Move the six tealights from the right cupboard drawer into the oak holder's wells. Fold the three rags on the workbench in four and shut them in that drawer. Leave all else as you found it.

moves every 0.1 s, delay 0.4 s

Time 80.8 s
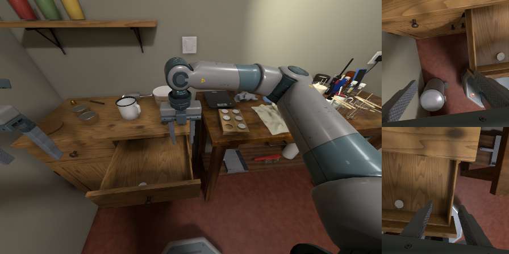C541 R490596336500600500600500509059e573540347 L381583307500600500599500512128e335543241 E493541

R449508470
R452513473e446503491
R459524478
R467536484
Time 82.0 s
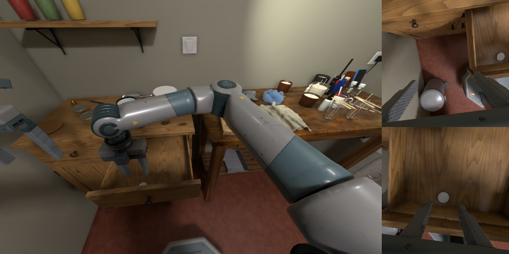C541 R448619314500600500599500512059e527552343 L381583308500600500599500512128e336543242 E493541

R501504499
hold
hold
hold
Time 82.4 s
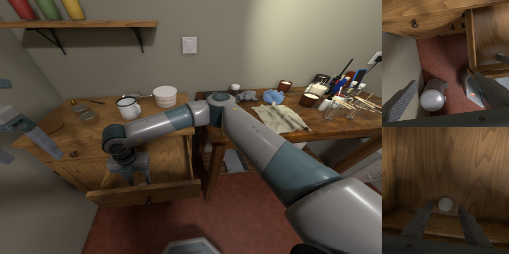C541 R447636314500600500599500512059e526562343 L381583307500600500599500512128e336543242 E493541

hold
R501507499500499499497
R502514498
R502521498
R502521498
R501515498
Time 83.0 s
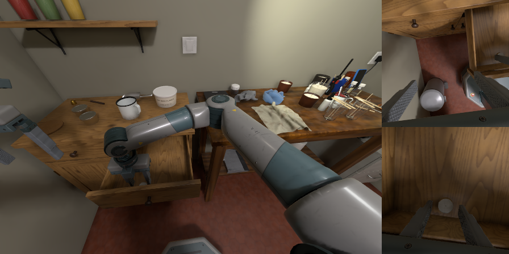C541 R447637314499600500599501512059e527562343 L381583307500600500599500512128e336543242 E493541

hold
hold
R501500499500500500497
hold
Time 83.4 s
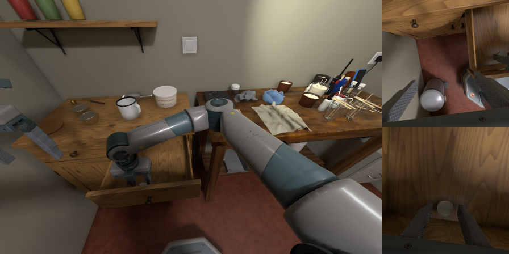C541 R447643313501600500599499513056e526566342 L381583308500600500599500512128e336543242 E493541

hold
R501499499500500500497
hold
R501499499500500500497
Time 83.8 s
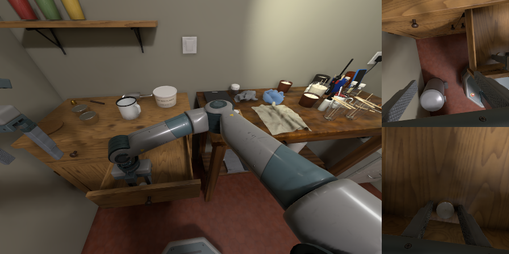C541 R447645313500600500599499513054e526567342 L381583308500600500599500512128e336543242 E493541

hold
R501499499500500500497
hold
R501499499500500500497
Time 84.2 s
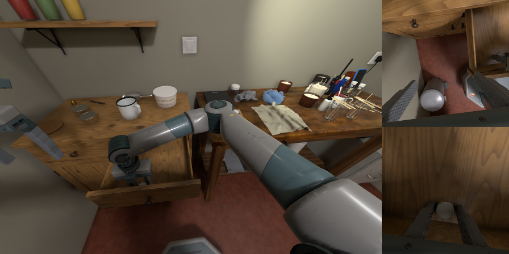C541 R447645313501600500599499513050e526567342 L381583308500600500599500512128e336543242 E493541

hold
R501499500500500501497
hold
R501499500500500500497
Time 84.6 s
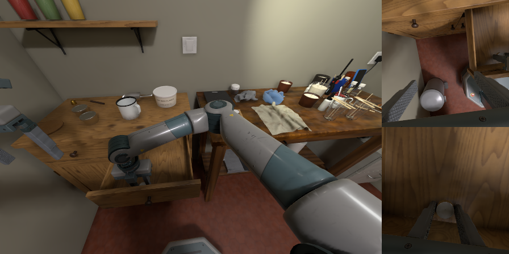C541 R447645313501600500599499513044e526567342 L381583308500600500599500512128e336543242 E493541

R501499499
hold
hold
hold
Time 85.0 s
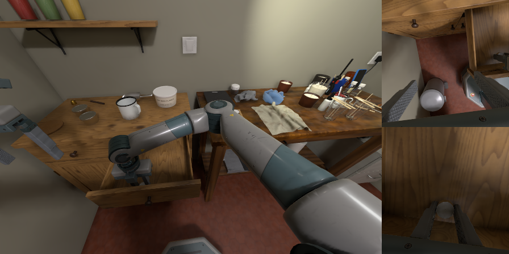C541 R447645313500600500599500513038e526567342 L381583308500600500599500512128e336543242 E493541

hold
hold
hold
R502499499
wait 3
R501481500
R501463500
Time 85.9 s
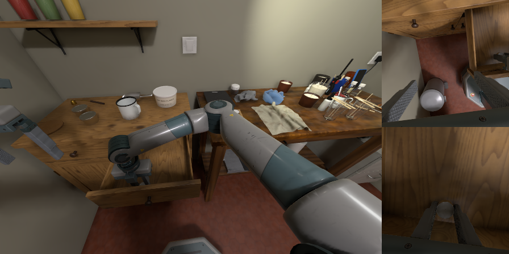C541 R447645313501600500599499513037e526567342 L381583308500600500599500512128e336543242 E493541

R501448499
R502445499
R503446499
R506448500500500500500
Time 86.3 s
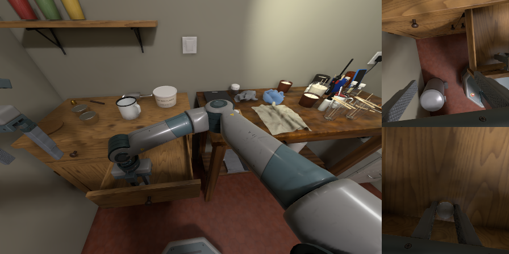C541 R447642313501600500599499513037e526567342 L381583307500600500599500512128e336543242 E493541

R512452501
R519456502500501501500
R525460503
R528463504
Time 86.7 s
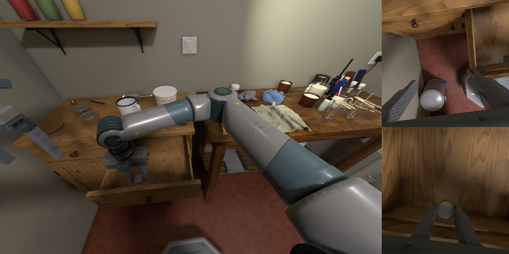C541 R448624313501600500599499513037e527556343 L381583307500600500599500512128e336543242 E493541

R531465506500501500500
R532468508
R537473513500502500500
R541479518
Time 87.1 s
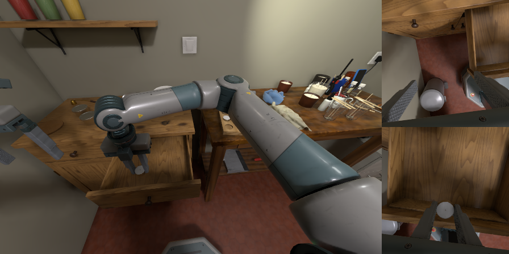C541 R454610314499600500599501512037e532546345 L381583308500600500599500512128e336543242 E493541

R544485524
R546489526500501500500
R547490528
R548491528500502499500
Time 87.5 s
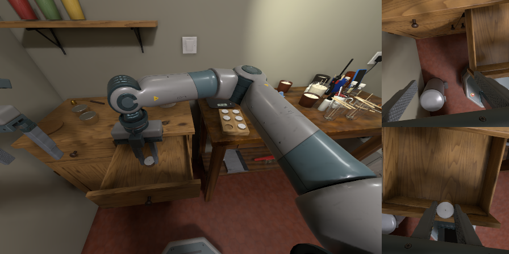C541 R465600318499600500599501510037e543540346 L381583308500600500599500512128e336543242 E493541

R548491528
R548491528
R548491528500501500500
R548492528
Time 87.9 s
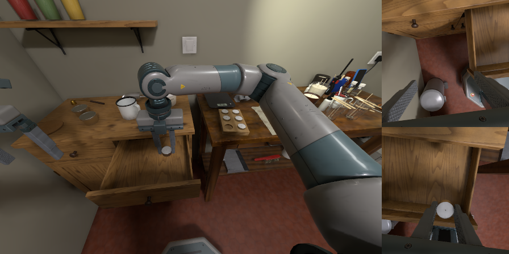C541 R480596327499600500600501509037e560539348 L381583307500600500599500512128e335543241 E493541

R548494528500502500500
R548497529e544501488
R547499529
R547500529501501499500
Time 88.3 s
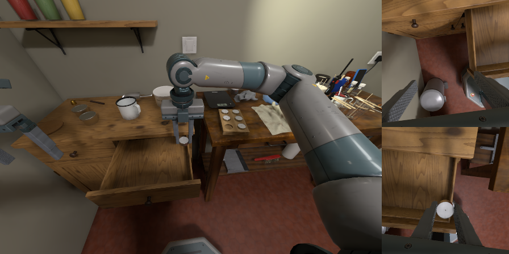C541 R495593337499600500600501508037e577540346 L381583307500600500599500512128e335543241 E493541

R548501528
R548501528501502499500
R548501528
R547501528500502500500
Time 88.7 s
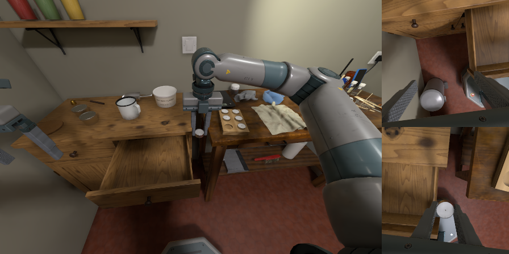C541 R511592347499600500600501506037e593540342 L380583307500600500599500512128e335543241 E493541

R546502527
R543502525500501500500
R538504522
R532506519
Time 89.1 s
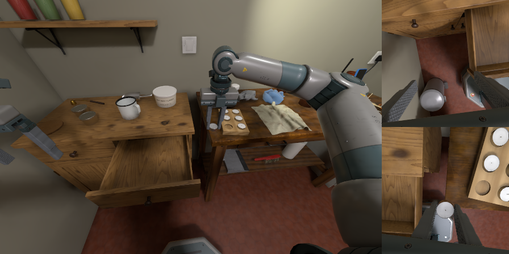C541 R527592357500600500600500504037e606542337 L380582307500600500599500512128e335543241 E493541

R527508515
R522508512
R515506508
hold
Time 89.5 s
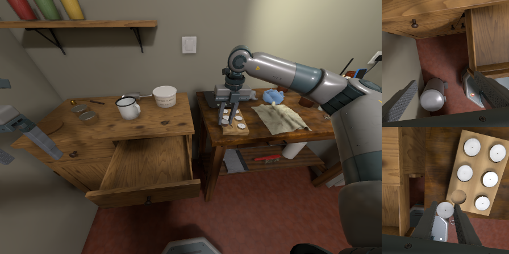C541 R540594365499600500600501503037e616545332 L380582307500600500599500513128e335543241 E493541

hold
hold
hold
hold
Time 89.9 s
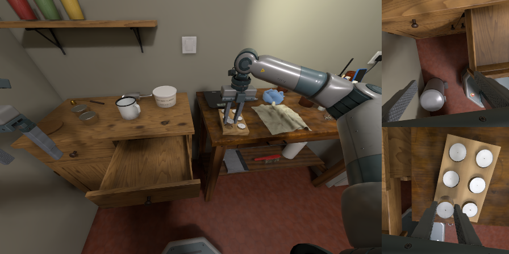C541 R547596369499600500600501503037e620547330 L380582307500600500599500512128e335543241 E493541

R500503499
R499507500e500500500
R499510500e497502502
R499510500
R500509499
R500508499
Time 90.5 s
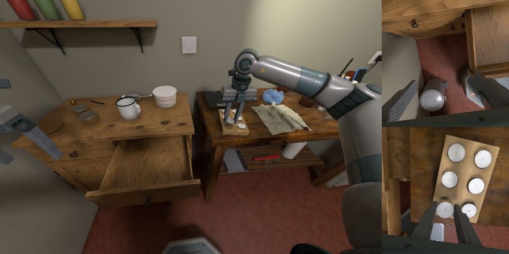C541 R547597370500600500600500503037e620547329 L380582307500600500599500512128e335543241 E493541

R501507499
R500507499
hold
hold
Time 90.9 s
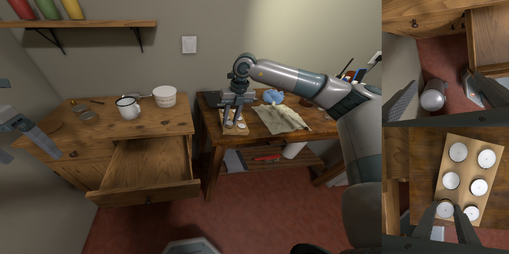C541 R547600370500600500600500503037e620548329 L380582307500600500599500512128e335543241 E493541

R501500499
hold
hold
R501499499500500500511
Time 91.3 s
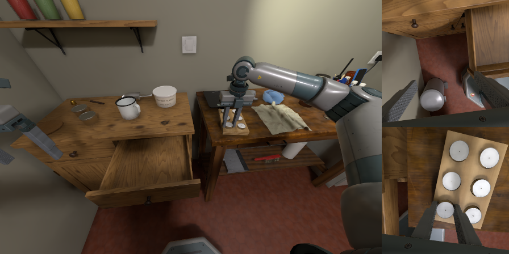C541 R547603370500600500600500503037e620549329 L380582307500600500599500512128e335543241 E493541

hold
hold
hold
hold
hold
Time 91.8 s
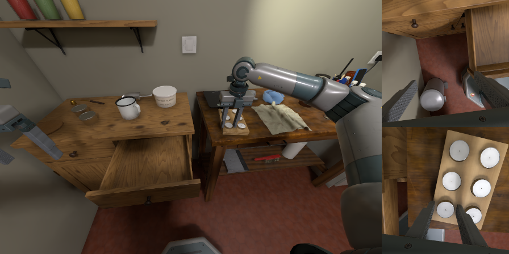C541 R547603370500600500600500503048e621549329 L380582307500600500599500512128e335543241 E493541

R500490499
R500480499
R499470498
R498466494500500500511
R494461488500498499500e496471500
R490457481500495499520e494461499
R486451475500493499500e492451497
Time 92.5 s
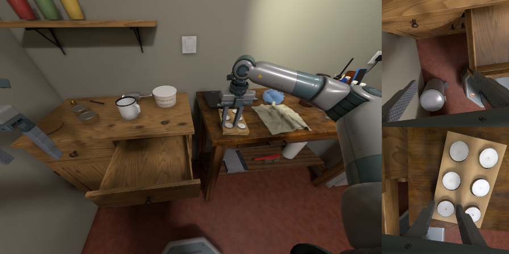C541 R546600370500600500600500503048e620548330 L380582307500600500599500512128e335543241 E493541

R485451473500493500500e492456496
R489464480500495500500
R495481489
hold
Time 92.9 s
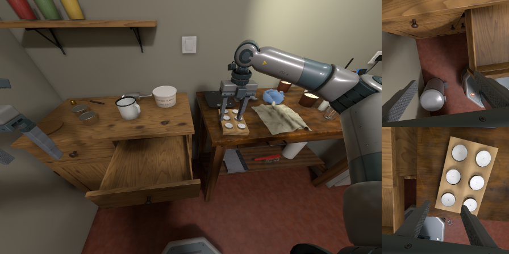C541 R545588367500600500600500505070e619540329 L380582307500600500599500512128e335543241 E493541

hold
hold
hold
R501497498 L501497499
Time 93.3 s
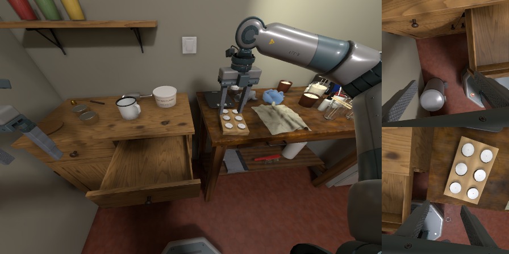C541 R541575360501600501599499512070e617528329 L380583308500600500599500513128e335543242 E493541

R501492499e499493501 L501491499e500492502
R501483499e499484501 L501483499e500483502
R501474499e499475501 L501474499e500474501
R501468499e499471500 L501467499e501470502
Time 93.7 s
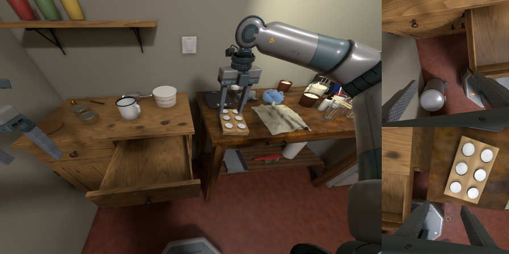C541 R540575360500600500599500512070e617528329 L380583307500600500599500512128e335543241 E493541

R501467499e498472500 L501466499e501471503
R501471499e498476501 L501471499e501475504
R501475499e499477501 L501475499e500476503
R501475499e499476501 L501474499e500475502
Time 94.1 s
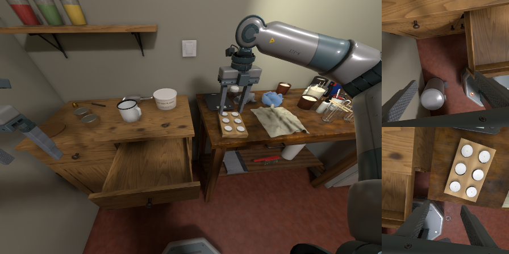C541 R540575360500600500599500512070e617529328 L380582307500600500599500512128e335544241 E493541

R501474499e499475501 L501474499e500474502
R501473499e499475501 L501473499e500474502
R501477499e500476501 L501477499e500475501
R501484499e500482501 L501483499e500479500
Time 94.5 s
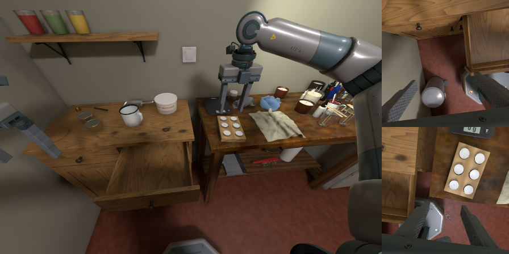C541 R541574360500600500599500512070e617528328 L380581307500600500599500512128e335543242 E493541

hold
hold
R501499499
hold
